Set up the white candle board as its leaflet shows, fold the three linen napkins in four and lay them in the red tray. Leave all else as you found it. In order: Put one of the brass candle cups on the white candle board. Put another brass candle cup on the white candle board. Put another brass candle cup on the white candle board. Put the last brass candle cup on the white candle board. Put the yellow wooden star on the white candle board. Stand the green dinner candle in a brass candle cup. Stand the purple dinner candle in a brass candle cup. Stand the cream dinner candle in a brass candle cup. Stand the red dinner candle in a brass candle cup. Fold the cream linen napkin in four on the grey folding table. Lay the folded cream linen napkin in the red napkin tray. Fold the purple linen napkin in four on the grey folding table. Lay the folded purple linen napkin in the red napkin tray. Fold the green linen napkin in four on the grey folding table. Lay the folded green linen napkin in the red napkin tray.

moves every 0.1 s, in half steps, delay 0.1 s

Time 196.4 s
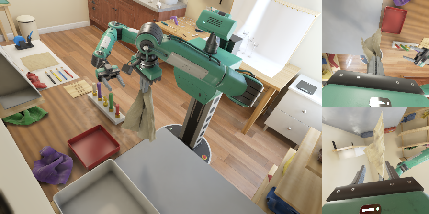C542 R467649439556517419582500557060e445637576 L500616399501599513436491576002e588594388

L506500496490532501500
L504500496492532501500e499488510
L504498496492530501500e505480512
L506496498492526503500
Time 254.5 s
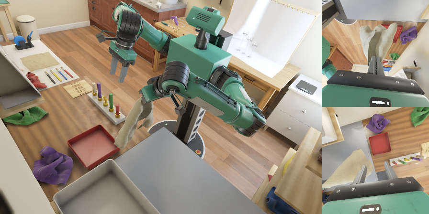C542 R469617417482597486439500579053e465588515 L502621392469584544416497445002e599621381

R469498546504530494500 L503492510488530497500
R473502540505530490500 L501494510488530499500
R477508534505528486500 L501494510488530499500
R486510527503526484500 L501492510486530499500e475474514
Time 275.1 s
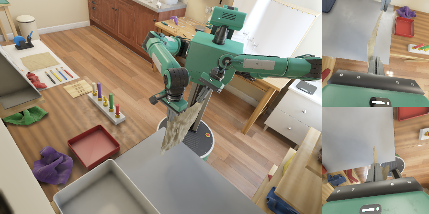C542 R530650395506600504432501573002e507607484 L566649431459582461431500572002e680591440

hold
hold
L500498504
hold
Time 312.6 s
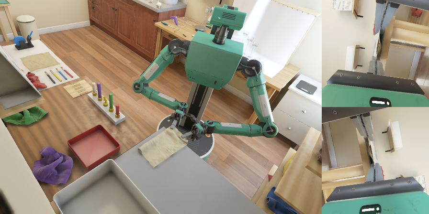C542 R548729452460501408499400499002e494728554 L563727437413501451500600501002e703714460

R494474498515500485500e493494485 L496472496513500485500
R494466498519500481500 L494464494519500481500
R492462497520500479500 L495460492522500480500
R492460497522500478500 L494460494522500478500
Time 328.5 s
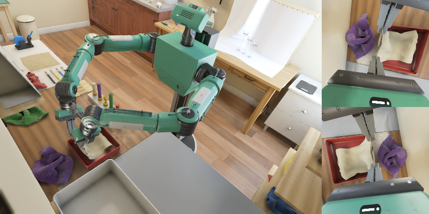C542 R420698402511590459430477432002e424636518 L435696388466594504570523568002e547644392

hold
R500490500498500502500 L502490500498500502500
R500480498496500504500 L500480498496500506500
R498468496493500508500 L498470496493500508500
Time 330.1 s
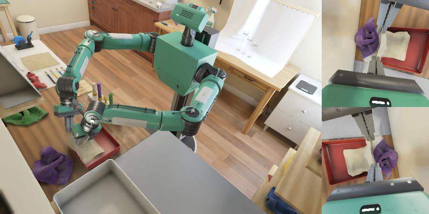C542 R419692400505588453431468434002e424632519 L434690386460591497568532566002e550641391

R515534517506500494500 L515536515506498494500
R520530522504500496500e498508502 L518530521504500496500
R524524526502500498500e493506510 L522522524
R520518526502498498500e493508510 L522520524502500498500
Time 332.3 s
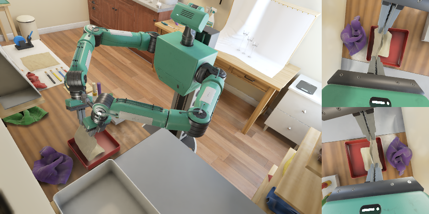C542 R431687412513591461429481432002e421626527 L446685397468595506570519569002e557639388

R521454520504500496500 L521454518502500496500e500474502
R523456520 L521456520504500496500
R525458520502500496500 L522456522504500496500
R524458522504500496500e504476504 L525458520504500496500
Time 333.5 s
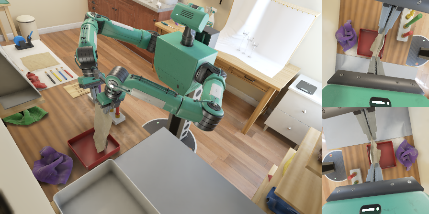C542 R447663426520593468428491431002e421612536 L462661411475596513571509570002e565627386

R520498522 L521496520
R513498513502500498500 L513498513502500498500
R508498507
hold
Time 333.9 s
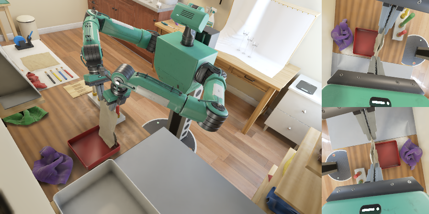C542 R452663430521593469428493431002e421611539 L467661416476596514571508570002e568626385

L502498502
hold
hold
hold
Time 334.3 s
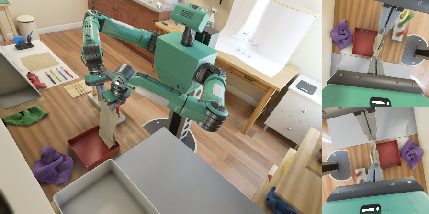C542 R452663430521593469428493431002e421611539 L467661416476596514571507570002e568626385

R500506500 L500506500
R496514498 L496514498
R489518491 L491518489
R483516483498500500500 L483516483
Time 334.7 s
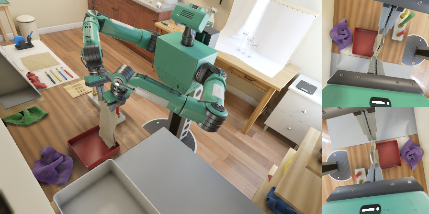C542 R451664430521593469428493431002e420612539 L466662415476596514571507570002e568627385

R480516478498500502500 L479516480498500502500
R478516478e503510480 L477516480
R478516478498500502500 L478516478498500502500
R478516478498500502500 L478516476498500502500
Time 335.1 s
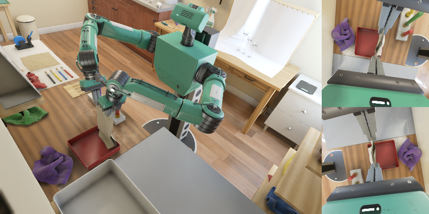C542 R446668425520593468428492431002e420615535 L462666411476596513571508570002e565629386

R476516478498500502500 L478518478498500502500
R476516478498500502500 L477518480498500502500
R479520480498500502500 L479518480498500504500e484506505
R481520481496500504500 L479520480496500504500
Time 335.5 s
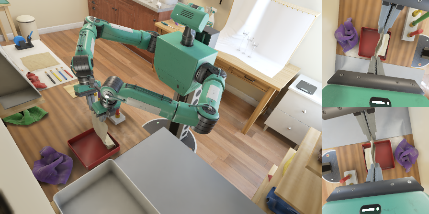C542 R441673420519592467429490431002e421618531 L456671406475596512571510569002e562632387

R479520480 L481522481
R479522480498500502500 L481522481498500502500
R479522480498500502500e508514477 L481524481498500502500
R481524481498502504500 L481524481498500502500
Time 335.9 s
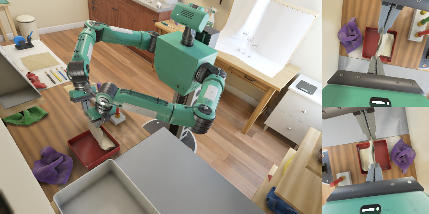C542 R436678415518592466429488431002e421622528 L451676401473596510571513569002e559634387

R481524483 L481524483498500504500
R483524483498500502500 L483524485498500504500
R483526483496500502500 L483526485496500502500
R483526483496500504500 L483526483496498502500
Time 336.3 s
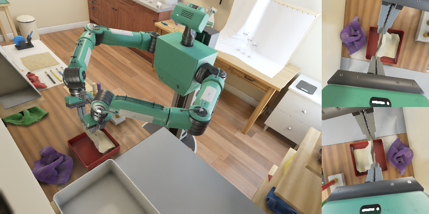C542 R432684411516592464429486431002e422625524 L447682397471595509571515569002e556638388

R481526485 L483528483
R483526485498500502500 L485528485498500504500
R485530485498500502500 L485528487e485514507
R485528487496500504500 L487528485496500504500
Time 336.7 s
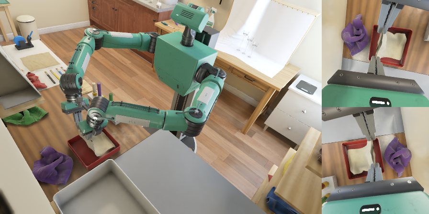C542 R427690407515592462429483432002e423630521 L443688393470595507571518569002e553641389

R487524489 L489526489
R491520491498500504500 L491522491498500502500
R494514494 L492514493
R496510498 L496508498498500502500
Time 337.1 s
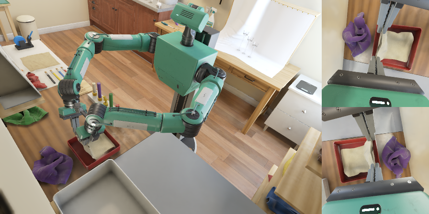C542 R424696404512591461430480432002e424634519 L440695390468595505570520568002e551644390

L500502500
hold
hold
hold
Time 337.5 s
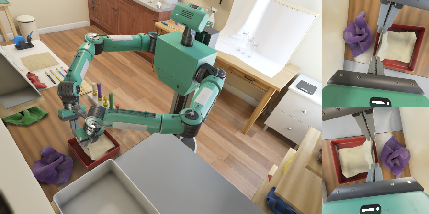C542 R424698403512591460430480432002e424635518 L439696389467594504570521568002e551644390

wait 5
R506502506 L504502506
R509508511498500500500e498500504 L507510511
R513516517498500502500 L513516515500500502500
R514520521498500502500 L517520519498500502500
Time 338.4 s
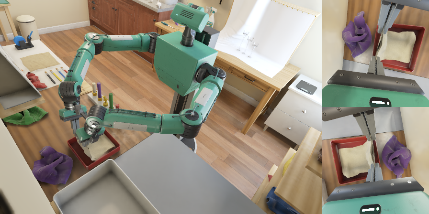C542 R424699404512591460430479432002e423635519 L439697390467594504570521568002e551645390

R518522523498500502500 L520522522498500502500
R520520524 L520520526
R522518526 L520518526500500502500
R522518528 L522516526e517502493
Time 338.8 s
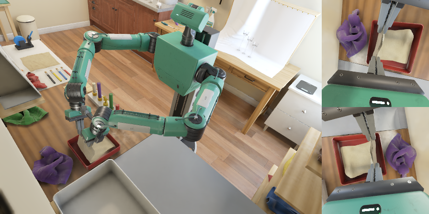C542 R428704408511590459430477432002e421635523 L443702394466594504570523568002e556647388

R522518526498500502500e493500514 L524518526e513504493
R522518526e495496510 L522518526498500500500
R522520526 L520520526498500502500
R522522524 L520522524
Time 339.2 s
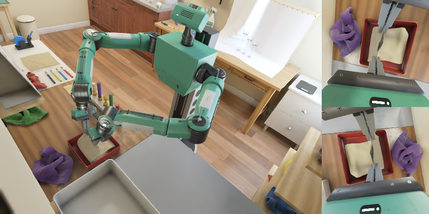C542 R433708414510590458430476433002e419634528 L448706399465594503570524568002e560648386

R520522524 L520522522
R520522524498500502500 L520524524498500500500
R520522524 L520524524498500502500
R520524524 L520522524
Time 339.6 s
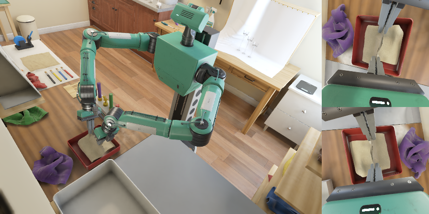C542 R437714419509590457430475433002e418635531 L452712404464593502569525568002e563650385

R518526521 L518524521
R517526519 L517528519
R515524515 L515526515e502508500
R515522513 L513520513
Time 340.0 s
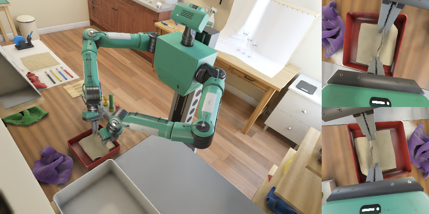C542 R441719423509590457430475433002e417637532 L456718409464593502569526568002e566654384

R509514511 L509512511
R505508508 L507510509
R504502504
hold
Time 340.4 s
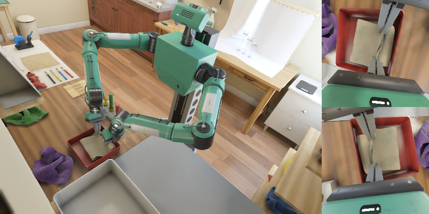C542 R443723425509590457430475433002e416638533 L458722411464593502569526568002e567654384

hold
R502502502498500502500 L500500502498500500500
R500504504e502498494 L500504504498500502500
R500508506e502500494 L500508506
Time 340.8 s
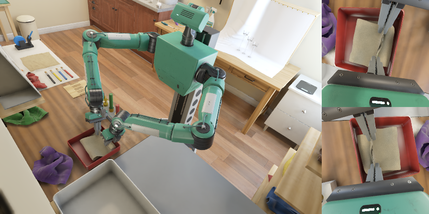C542 R443724425508590457430474433002e416638533 L458722411464593501569526567002e567654384

R500506504498500502500e500508498 L500508504498500502500
R500506504e500508498 L500506504
R500504504e500506498 L500504504
hold
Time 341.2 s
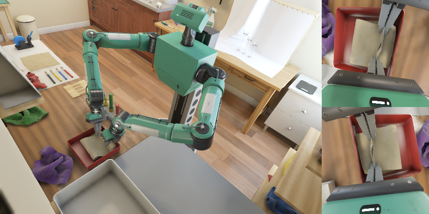C542 R442726426508589456430473433002e416638533 L458724412463593500569528567002e566656384

hold
R500498502
hold
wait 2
R502500502500500500516 L502498502500500500516
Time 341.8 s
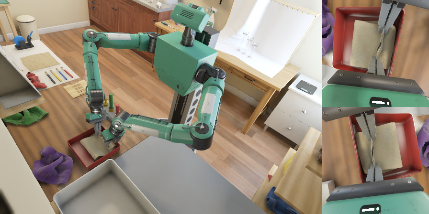C542 R442726426508589456431473433002e416638533 L458724412463593500569528567002e566656385

hold
hold
hold
hold
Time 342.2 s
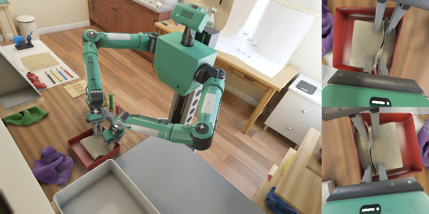C542 R442726426508589456431473433018e416638533 L458724412463593500569527567018e566656385

hold
R504490504 L504492504
R509482509 L507484509
R513472513 L513472513
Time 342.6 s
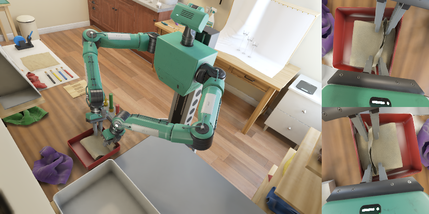C542 R443725427508589456430473433018e416637533 L458723412463593500569527567018e566656384

R517466515 L515466515
R515462515502500500500 L515462515
R513458513504498498500 L513458513502500498500
R511458511504500496500 L509454509504500496500
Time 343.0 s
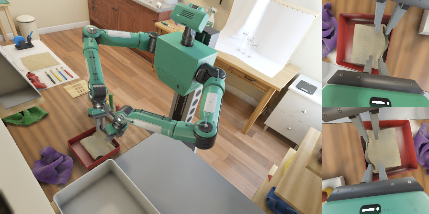C542 R446718430508590456431473433018e416633536 L461716415463593500569527567018e568653384

R507456509502500496500e502480506 L505456508504500494500e498476502
R504454504502500496500e502480504 L504456506504500496500e494474502
R500454502504500496500e502486502 L500454502504500496500
R500456500e502488500 L500454500
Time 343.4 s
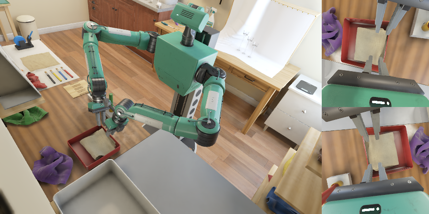C542 R447708431510590459430477432018e416628538 L462706416466594503570523568018e569647383

R500456498502500496500e502490500 L498454500502500498500
R500454498502500496500e502488502 L498454498502500496500
R498456500502500498500e504486498 L500456498504500496500
R500460500502500498500 L500460500
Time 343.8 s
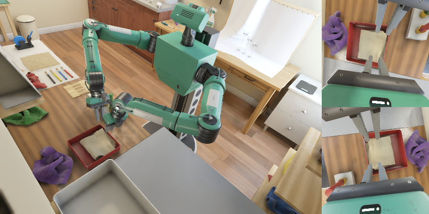C542 R446698430513591461429480432018e416625539 L462697416468595505570520568018e568642384

R500466500502500498500 L500466500502500498500
R500476500502500498500 L500474500
R500484500 L500484500
L500492502
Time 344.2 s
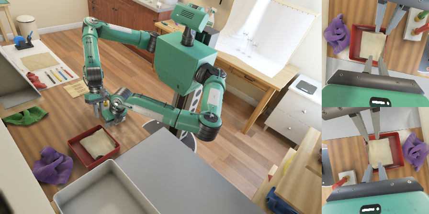C542 R446692430514591462429483432018e417622540 L461690415469595507570518569018e567639384

L502496502
hold
hold
R494498498500506498500 L504498498504498500500
R482498493500514496505 L508496497506494500503
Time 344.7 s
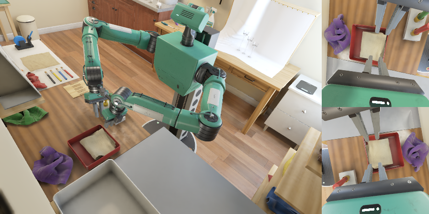C542 R446692430514591462429483432018e417622540 L461690415469595507570518569018e567639384

R473498488500520496500 L513494493510490499500
R467496484500526496506 L517494491512486499500
R463496481500530494500e505496486 L519494489514484499500
R459496479501532492504 L521494490516484501503
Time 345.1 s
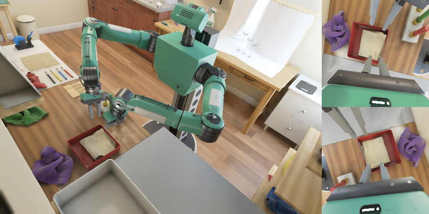C542 R440691427511591461419485443027e417622539 L464689413469594511565512575021e571640383

R457496479501534492500 L519492489516486501500
R459498481498534494504 L519492487514486499500
R459496481498532494500 L519492489514484499500
R459496481500532494504e507502481 L519494489516484499503
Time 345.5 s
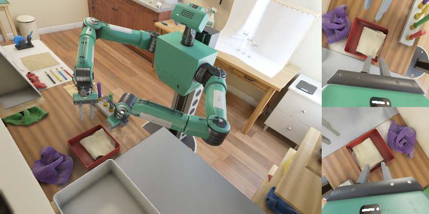C542 R431691422506591458407490465035e418622536 L468688411468593519556503583024e577642381

R459496479500532494500e510500477 L519494489516484499500
R459498479500532494504e510502477 L519492487514484499500
R461502481500532494500e510504475 L517492489514484501500
R461504483498532494500e508508475 L517492489514484501504
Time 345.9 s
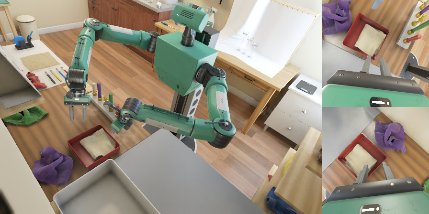C542 R422691417501591458401495489043e420621532 L472687408466590525545493589027e583644380

R461508481498534494500e510510473 L519492489514486499500
R459514481498534496504e512510469 L519492489516486499500
R459522479496532500500 L519492487516484499500
R462528477496532502500 L519492487514484499504e524502498
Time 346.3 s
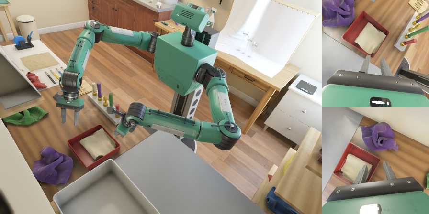C542 R413693413494591458401500515047e422622527 L475685405462587531535482592031e589646380

R461532479496534502500 L517492489514484501500e522500498
R463536479496534504503 L517492489516484501500
R463538479496532504500 L517492489516484499500
R463538479496532502500 L517492487514484499503
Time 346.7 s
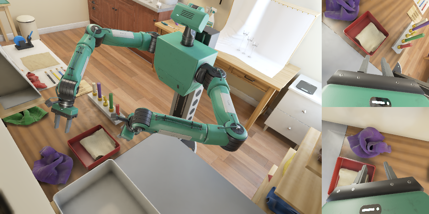C542 R404701407482589458408499539050e425625520 L479684402458583536523471593035e595646379

R463538481496532502500 L517492489514486499500
R463536481496532502503 L517492491514486499500
R469530484496528502500 L515492491512486501500
R475526488498524502500 L513492493512488501500
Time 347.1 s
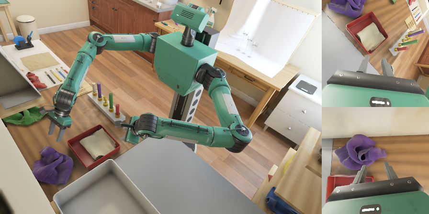C542 R396710402471588462420500561053e429632511 L483682399454579540512460591038e601648379

R481520493498518502500 L510494495508492501500
R486510495498512502500 L506496498504496500503
R494504500 L502496502502498500500
hold
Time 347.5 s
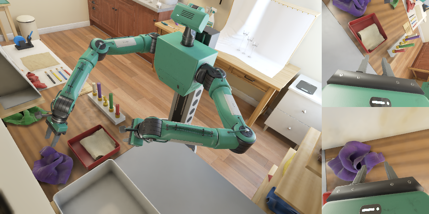C542 R391714400465587465430500571053e433637506 L485682397451576542506455589041e605649380

L502498502
hold
hold
hold
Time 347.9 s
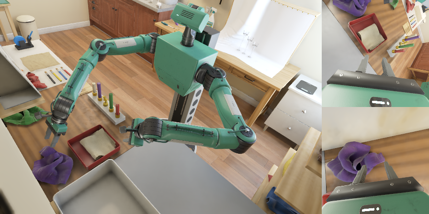C542 R391715399464587465430500572053e433637505 L485682397451576542506454589041e605649380

hold
hold
L498498504
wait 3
R498504500
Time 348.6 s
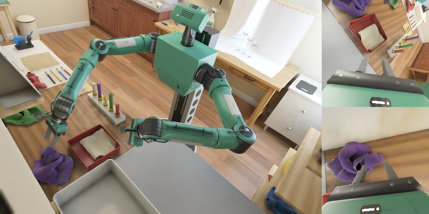C542 R391715399464587465430500572053e433637505 L485682397451576542506454589041e604649380

R494512496
R490520493
R489526491
R487528487
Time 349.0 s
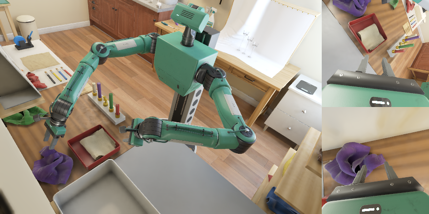C542 R389718398464587465430500572053e434641503 L485682397451576542506454589041e604649380

R487528487
R487524489
R488520493
R494514496
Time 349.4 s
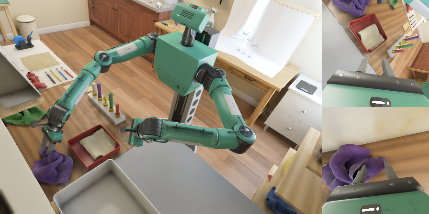C542 R386725394465587466430500571053e439650498 L485682397451576542506454589041e604649380

R498508500
R500502502
hold
hold
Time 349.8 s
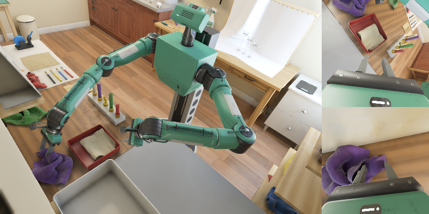C542 R385727393465587465430500572053e443655495 L485682397451576542506454589041e604649380

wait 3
R503496508
hold
R502496506
hold
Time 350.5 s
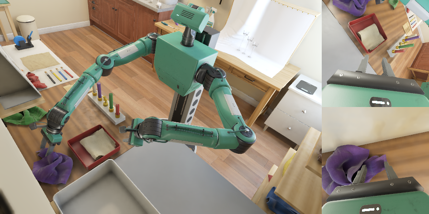C542 R385727394464587465430500572053e442654496 L485682397451576542506454589041e604649380

hold
R502498506500502500490
R502496506500502500490
R502496506500500500490
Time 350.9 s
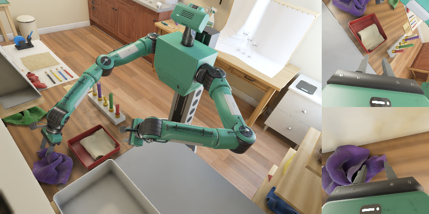C542 R385727394464587466431500572043e442655495 L485682397451576542506454589041e604649380

R502496504500500502490
R502498506500500500490
R504498506498500500490
R502498506498500500490
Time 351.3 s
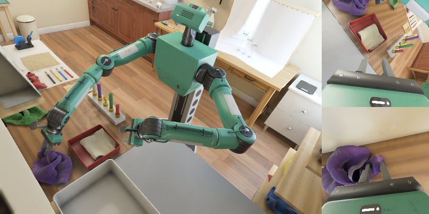C542 R385727393464587466431500572023e442655495 L485682397451576542506454589041e604649380

R502496504500500500490
R504496504500500500490
R504498504500500500493
R502498506500500500493
